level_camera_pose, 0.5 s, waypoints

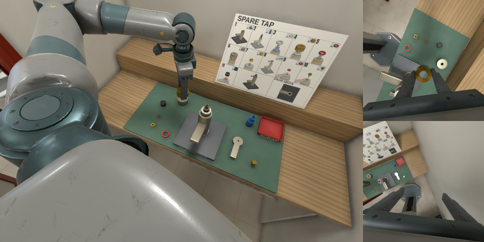R 416 -60 94, 12 99 -7, 54 -12 -83, 128. L 4 516 500, 0 100 -1, -18 0 98, 51. Base. Head 44 56. Camera 716, 0 83 56, 100 0 0
R604485273512599493554488417128 L501629375500600499482500598051 B500500500 E500500

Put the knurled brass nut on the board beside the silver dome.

L494651381500600500584500554041 E499500
